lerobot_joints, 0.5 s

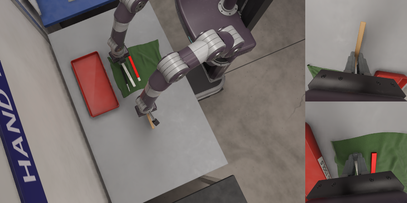R joints -17 65 11 83 0 20 -79, 481 -57 17, 1 0 -100, -99 -11 -1, 14. L joints 12 47 24 88 0 21 -101, 460 271 73, -1 0 -100, 100 1 -1, 12. Torso joints 788. Base. Camera 514 528 1462, -7 -21 -98, -93 38 -1
{"right_j1.pos": -17.4, "right_j2.pos": 65.3, "right_j3.pos": 11.1, "right_j4.pos": 82.6, "right_j5.pos": 0.0, "right_j6.pos": 20.1, "right_j7.pos": -78.7, "right_grip.pos": 14, "left_j1.pos": 11.6, "left_j2.pos": 47.0, "left_j3.pos": 24.2, "left_j4.pos": 87.7, "left_j5.pos": 0.1, "left_j6.pos": 21.3, "left_j7.pos": -101.2, "left_grip.pos": 13, "t1.pos": 788.5, "forward.pos": 0.0, "left.pos": 0.0, "turn_left.pos": 0.0}

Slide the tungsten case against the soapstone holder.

{"right_j1.pos": -17.3, "right_j2.pos": 63.2, "right_j3.pos": 12.4, "right_j4.pos": 85.5, "right_j5.pos": -0.5, "right_j6.pos": 18.0, "right_j7.pos": -74.7, "right_grip.pos": 0, "left_j1.pos": 11.6, "left_j2.pos": 47.0, "left_j3.pos": 24.3, "left_j4.pos": 87.7, "left_j5.pos": 0.1, "left_j6.pos": 21.2, "left_j7.pos": -101.2, "left_grip.pos": 0, "t1.pos": 788.5, "forward.pos": -0.2, "left.pos": -0.1, "turn_left.pos": 0.0}
